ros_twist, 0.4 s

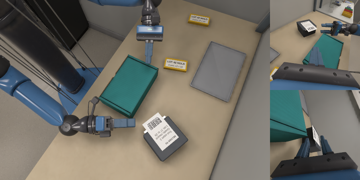R 610 -136 86, 84 53 -10, 16 -7 99, 38. L 557 91 151, 35 -78 -53, -91 -41 -1, 0. Base. Camera 712 -209 679, -24 30 -92, 87 50 -7

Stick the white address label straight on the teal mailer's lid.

right_twist: {linear: {x: 0.068, y: 0.043, z: -0.006}, angular: {x: 0.00, y: 0.02, z: -0.02}}
right_gripper: {position: 0.038}
left_twist: {linear: {x: 0.000, y: 0.000, z: 0.000}, angular: {x: 0.00, y: 0.00, z: 0.00}}
left_gripper: {position: 0.000}
cmd_vel: {linear: {x: 0.000, y: 0.000}, angular: {z: 0.000}}
